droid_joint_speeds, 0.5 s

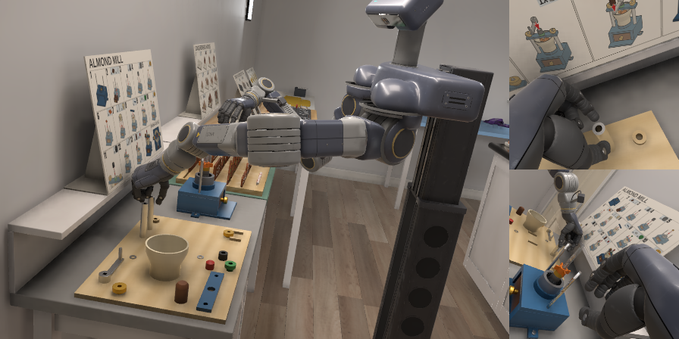R joints 58 48 -28 84 98 -102 -58, 471 -282 216, 22 48 -85, 31 79 53, 20, tips 15 30 124, 21 64 125, 4 64 125, -12 65 122, -28 67 109. L joints 39 90 -105 86 63 -40 74, 606 113 95, 2 -34 -94, -100 -8 1, 15, tips 14 -26 124, 15 -68 125, 6 -44 74, -10 -40 66, -22 -39 60. Torso joints 591. Base. Camera 272 1210 549, 7 -95 -29, -99 -11 13

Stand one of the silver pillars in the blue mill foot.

[0.00, 0.00, 0.00, 0.00, 0.00, 0.00, 0.00, 0.79, 0.000, 0.000, 0.000, 0.000, 0.000, 0.000, 0.000, 0.000, 0.000, 0.000, 0.000, 0.000, 0.000, 0.000, 0.000, 0.00, 0.00, 0.00, 0.00, 0.00, 0.00, 0.00, 0.98, 0.000, -0.014, 0.000, 0.000, 0.017, 0.000, 0.000, 0.000, 0.000, 0.000, 0.000, 0.000, 0.000, 0.000, 0.000, 0.000, 0.000, 0.000, 0.000]
